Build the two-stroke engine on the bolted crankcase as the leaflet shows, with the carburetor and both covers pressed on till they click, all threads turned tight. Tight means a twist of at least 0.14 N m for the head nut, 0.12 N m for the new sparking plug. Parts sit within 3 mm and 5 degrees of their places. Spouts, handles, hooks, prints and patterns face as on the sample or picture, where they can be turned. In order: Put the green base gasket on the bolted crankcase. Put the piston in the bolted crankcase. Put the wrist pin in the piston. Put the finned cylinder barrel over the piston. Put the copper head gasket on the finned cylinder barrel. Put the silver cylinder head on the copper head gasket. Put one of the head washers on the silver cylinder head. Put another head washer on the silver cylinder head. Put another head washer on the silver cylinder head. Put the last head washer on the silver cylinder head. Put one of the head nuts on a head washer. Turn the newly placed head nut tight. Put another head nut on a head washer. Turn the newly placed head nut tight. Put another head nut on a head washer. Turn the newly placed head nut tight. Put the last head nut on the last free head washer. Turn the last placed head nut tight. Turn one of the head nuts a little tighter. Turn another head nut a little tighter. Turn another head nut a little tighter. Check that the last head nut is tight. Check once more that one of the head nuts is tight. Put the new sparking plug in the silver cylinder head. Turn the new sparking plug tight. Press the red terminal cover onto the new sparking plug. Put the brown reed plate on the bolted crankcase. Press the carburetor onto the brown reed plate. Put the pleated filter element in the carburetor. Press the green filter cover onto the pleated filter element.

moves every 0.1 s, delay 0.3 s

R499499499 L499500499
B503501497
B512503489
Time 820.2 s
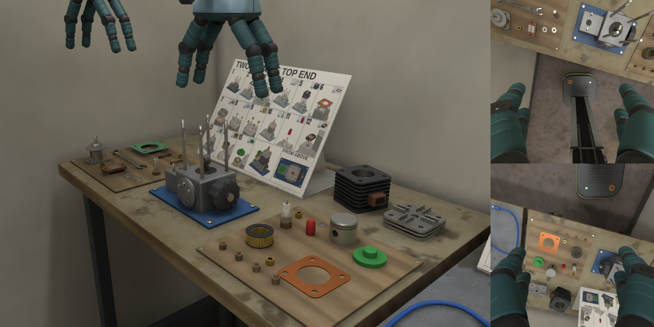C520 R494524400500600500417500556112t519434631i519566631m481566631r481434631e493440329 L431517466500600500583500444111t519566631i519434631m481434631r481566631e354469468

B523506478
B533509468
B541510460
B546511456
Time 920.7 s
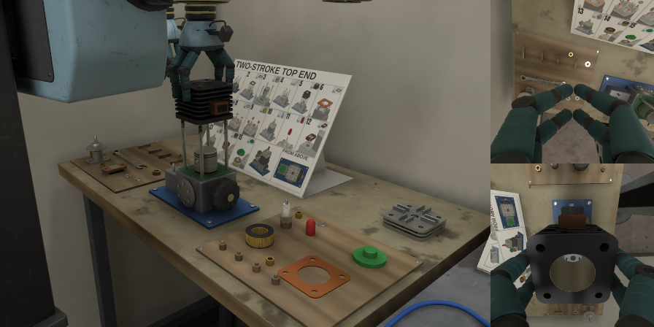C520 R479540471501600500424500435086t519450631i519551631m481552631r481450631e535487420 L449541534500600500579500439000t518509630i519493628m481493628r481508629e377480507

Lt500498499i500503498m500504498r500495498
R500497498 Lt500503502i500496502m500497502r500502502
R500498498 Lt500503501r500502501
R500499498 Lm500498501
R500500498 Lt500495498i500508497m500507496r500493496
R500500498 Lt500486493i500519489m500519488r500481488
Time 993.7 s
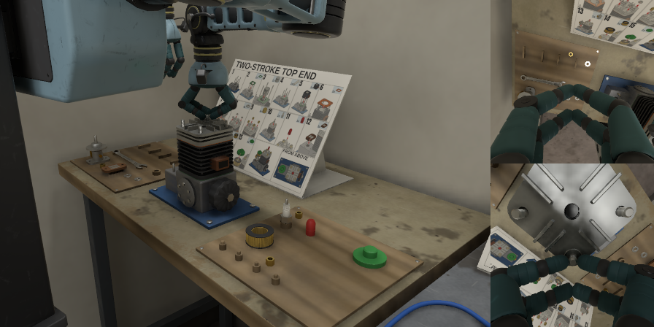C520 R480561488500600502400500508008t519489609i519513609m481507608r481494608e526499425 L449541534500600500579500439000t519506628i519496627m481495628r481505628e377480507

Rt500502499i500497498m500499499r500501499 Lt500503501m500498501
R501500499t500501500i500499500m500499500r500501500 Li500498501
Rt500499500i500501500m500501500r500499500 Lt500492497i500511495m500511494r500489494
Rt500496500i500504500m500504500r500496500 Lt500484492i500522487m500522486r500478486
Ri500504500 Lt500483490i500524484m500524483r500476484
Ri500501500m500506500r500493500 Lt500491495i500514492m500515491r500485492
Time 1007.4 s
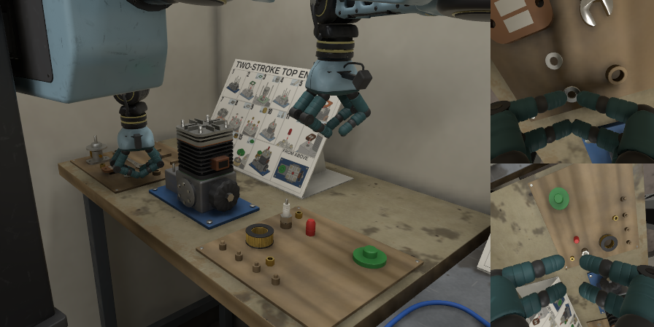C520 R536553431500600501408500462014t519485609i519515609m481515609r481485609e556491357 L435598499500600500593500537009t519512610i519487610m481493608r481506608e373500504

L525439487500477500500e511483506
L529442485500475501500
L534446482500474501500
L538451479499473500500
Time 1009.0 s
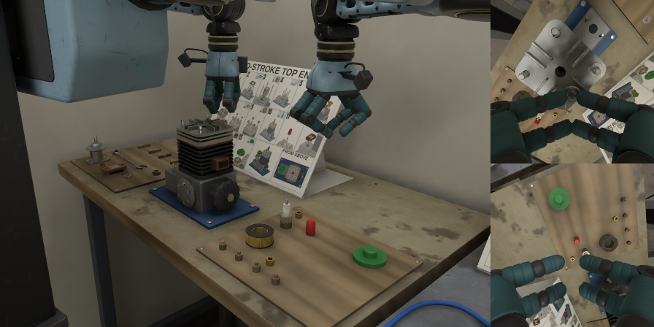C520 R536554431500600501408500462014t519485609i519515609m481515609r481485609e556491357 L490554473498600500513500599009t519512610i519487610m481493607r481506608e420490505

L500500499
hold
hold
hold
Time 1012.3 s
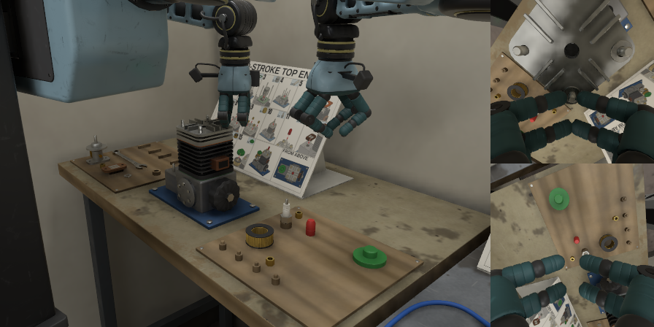C520 R536554431500600501408500462014t519485609i519515609m481515609r481485609e556491357 L495561470499600499508501600009t519512610i519487610m481493607r481506608e426493502

Lt500503500i500497500m500497500r500503500
Lt500504500i500495500m500496500r500504500
Lt500502500i500499500m500494501r500507501
Lm500494501
hold
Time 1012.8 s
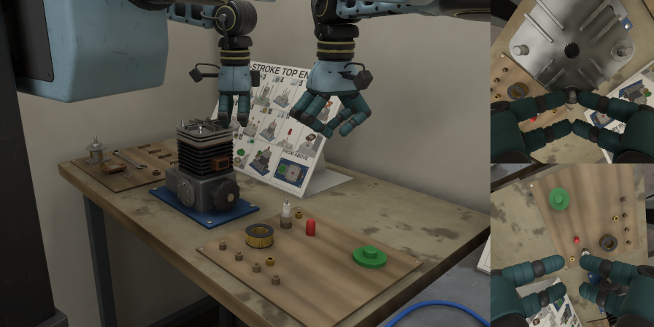C520 R536554431500600501408500462014t519485609i519515609m481515609r481485609e556491357 L495561470500600499508501600011t519513610i519486610m481492608r481507608e426493502

Lr500502500
hold
Lr500501500
hold
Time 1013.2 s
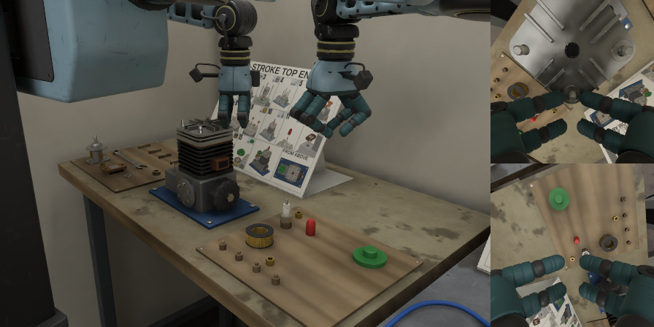C520 R536554431500600501408500462014t519485609i519515609m481515609r481485609e556491357 L495561470500600499508501600014t519515610i519485610m481485609r481514609e426493502

hold
L498497500t500503499i500497499m500497500r500503500
L498494500
L498488501t500502500
L497483503500501500500i500499500
L493481511500504500500
L487482521500506500500
L478489536500510500500
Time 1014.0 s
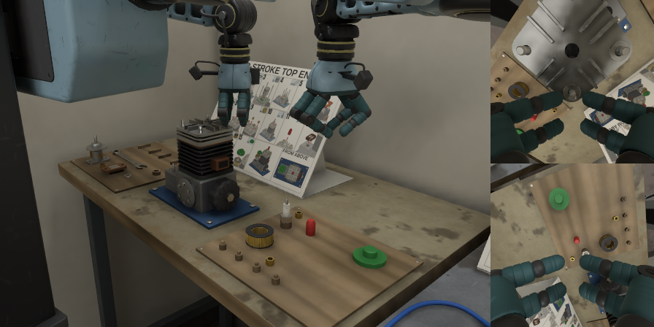C520 R536554431500600501408500462014t519485609i519515609m481515609r481485609e556491357 L495559470500600499508501600019t519518609i519482609m481483609r481517609e426493502

L471496549500514500500
L467505557500519500500
L465512560500521500500e457498511
L466520559501523500500
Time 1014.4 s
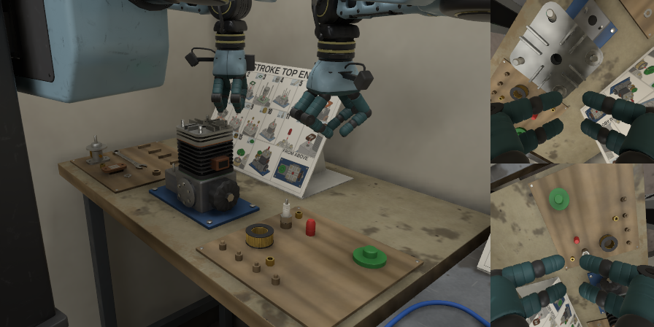C520 R536554431500600501408500462014t519485609i519515609m481515609r481485609e556491357 L491553476500600499514501599019t519518609i519482609m481482609r481518609e420490505

L468527556501524500500
L470536552501524500500
L473544547501524500500
L476553541501522500500
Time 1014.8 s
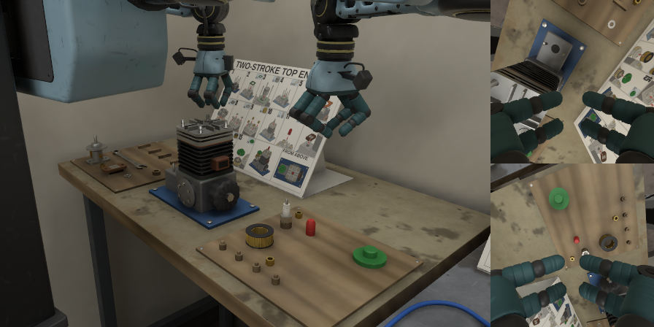C520 R536553431500600501408500462014t519485609i519515609m481515609r481485609e556491357 L480557496500600499537501593019t519518609i519482609m481482609r481518609e405490509

L479558534501521500500
L483560527501517500500
L487557520501514499500
L491546514501510499500
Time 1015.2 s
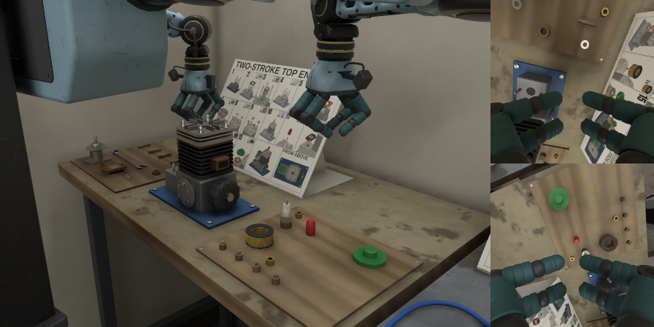C520 R536553431500600501408500462014t519485609i519515609m481515609r481485609e556491357 L471571513500600499561501579019t519518609i519482609m481482609r481518609e397494509

L495533508
L498518503
L499508500501501500500
hold
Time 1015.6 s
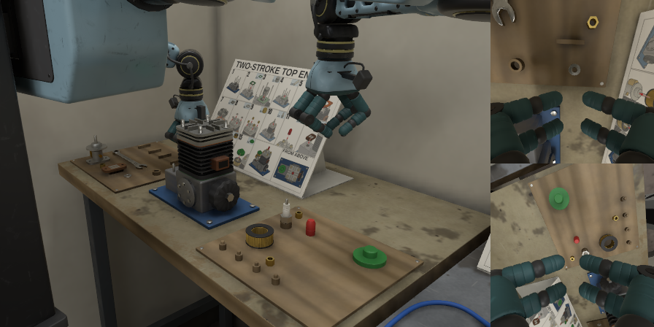C520 R536553431500600501408500462014t519485609i519515609m481515609r481485609e556491357 L466590522499600499575501567019t519518609i519482609m481482609r481518609e398502507

hold
hold
hold
hold
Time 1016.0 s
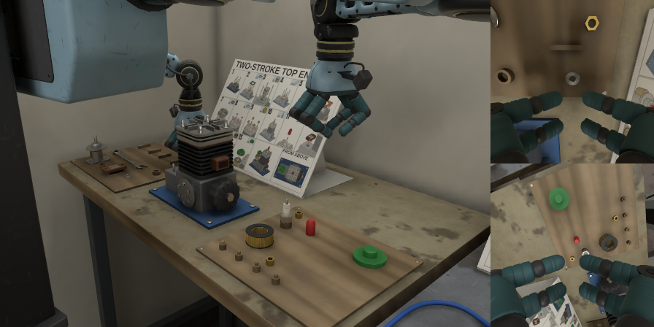C520 R536553431500600501408500462014t519485609i519515609m481515609r481485609e556491357 L465595523499600499576501565019t519518609i519482609m481482609r481518609e399505507

L500499499
hold
L500499499
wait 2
L499500500
L498501500
L497503501
L497504501
L497505502
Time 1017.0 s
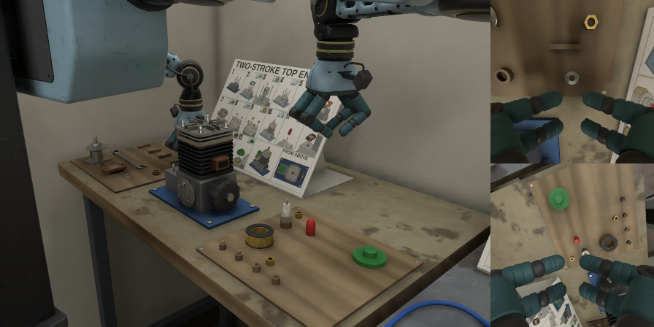C520 R536553431500600501408500462014t519485609i519515609m481515609r481485609e556491357 L465595523499600500576501565019t519518609i519482609m481482609r481518609e399505507

L497506502
L497506501
L498506500
L498506500
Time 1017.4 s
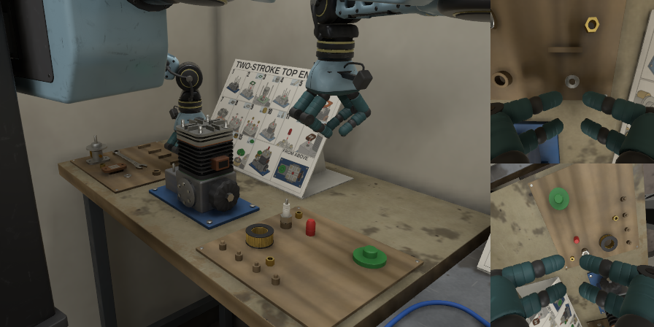C520 R536553431500600501408500462014t519485609i519515609m481515609r481485609e556491357 L465597523499600500576501565019t519518609i519482609m481482609r481518609e399505507

L499507500
L499507499
L499507499
L499506499
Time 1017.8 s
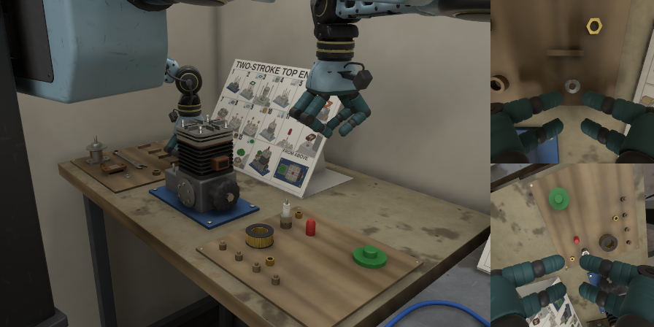C520 R536553431500600501408500462014t519485609i519515609m481515609r481485609e556491357 L464599524499600500576501565019t519518609i519482609m481482609r481518609e400506506

L499506499
L499506500
L499506500
L499504499
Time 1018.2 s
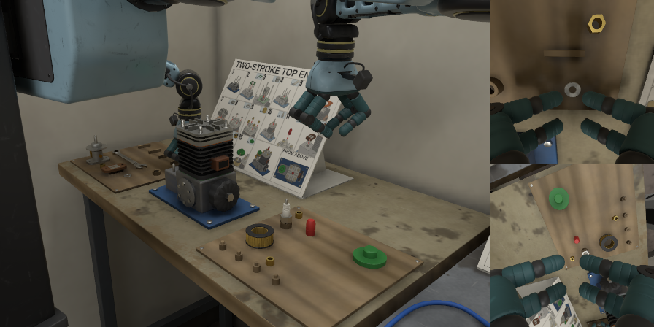C520 R536553431500600501408500462014t519485609i519515609m481515609r481485609e556491357 L464602524499600500576501565019t519518609i519482609m481482609r481518609e401508506

L499503499
L499503499
L499503499
L499503499
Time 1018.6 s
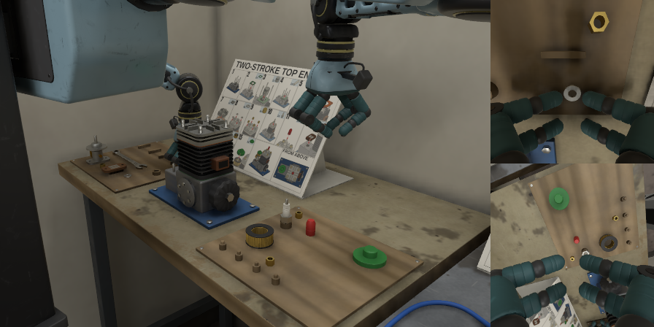C520 R536553431500600501408500462014t519485609i519515609m481515609r481485609e556491357 L464604524499600500576501565019t519518609i519482609m481482609r481518609e401509505

L499499499
hold
hold
Lt500501500
hold
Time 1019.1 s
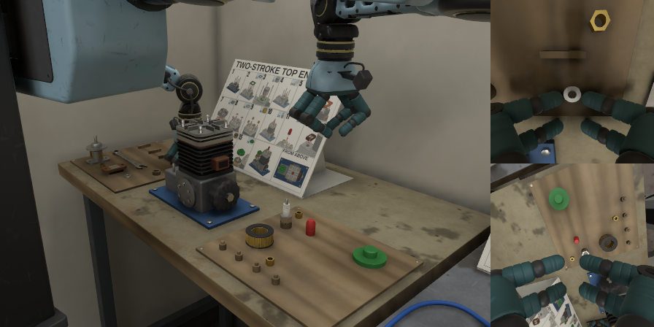C520 R536553431500600501408500462014t519485609i519515609m481515609r481485609e556491357 L464604524499600500576501565019t519518609i519482609m481482609r481518609e402509505

hold
Lt500495500i500505500m500505500r500495500
Lt500495500
Lt500495500i500505500m500505500r500495500
Lt500495500i500505500m500505500r500495500
Lt500495500i500505500m500505500r500495500
Lt500500499i500500499m500505500r500495500
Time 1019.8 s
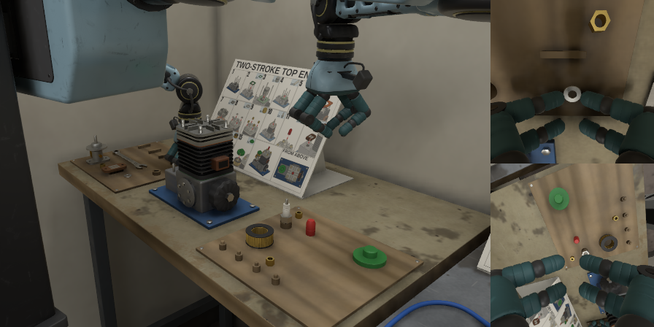C520 R536553431500600501408500462014t519485609i519515609m481515609r481485609e556491357 L464604524499600500576501565013t519515609i519485609m481485609r481515609e401509505

Lt500500499i500500499m500505500r500495500
L499501499500500499500m500505500r500495500
Lt500498499i500503499m500501499r500499499
Lt500497498i500505497m500502497r500498497
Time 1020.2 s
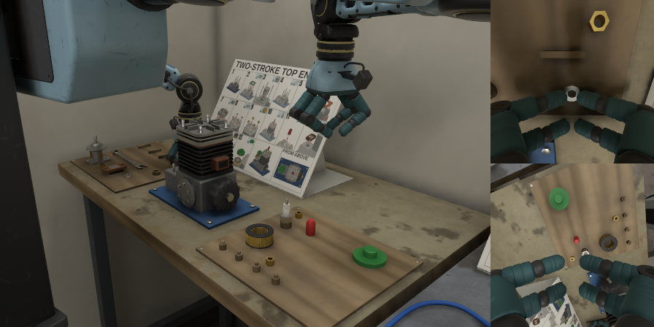C520 R536553431500600501408500462014t519485609i519515609m481515609r481485609e556491357 L464604524499600500576501565009t519512610i519487610m481491609r481509609e401509505

hold
Lt500496498i500505497
hold
L499501499
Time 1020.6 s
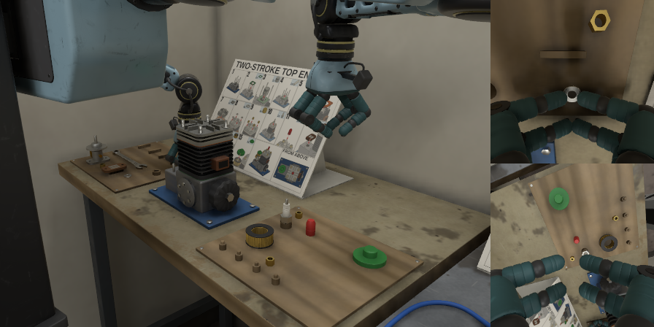C520 R536553431500600501408500462014t519485609i519515609m481515609r481485609e556491357 L464604524500600500576500565009t519512609i519487609m481493608r481507608e401509505

hold
hold
L499500499
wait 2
L499497500
L499494499
L499486499500501500500
L500477497500502500500
L500462493500505500500
L501450487500508500500
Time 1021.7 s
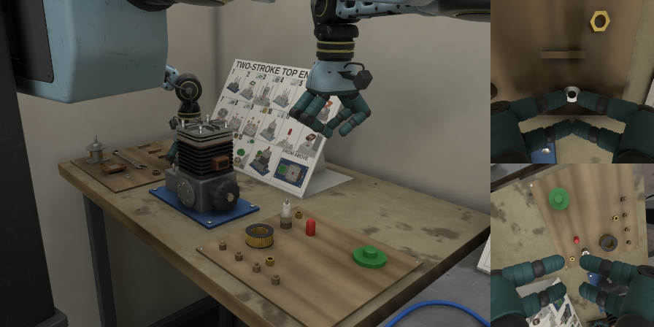C520 R536554431500600501408500462014t519485609i519515609m481515609r481485609e556491357 L464603524500600500576500565009t519512609i519487609m481493607r481506608e401509505

L502441481500511500500
L503437475500513500500
L504437470500515501500
L506440465499517501500
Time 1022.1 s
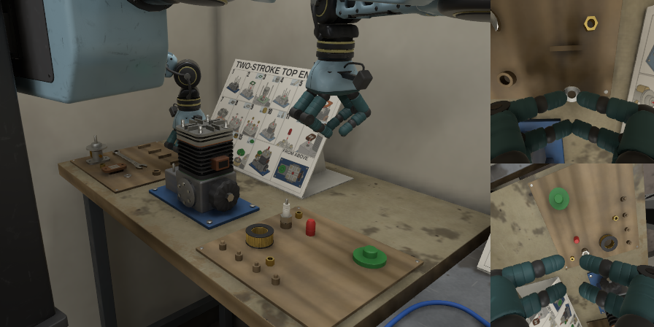C520 R536553431500600501408500462014t519485609i519515609m481515609r481485609e556491357 L465592522500600500579500561009t519512609i519487609m481493607r481506608e397503507

L507445459499519501500
L507451453499520501500e507480502
L508458446499520500500e513483501
L509467441500520500500e518485501
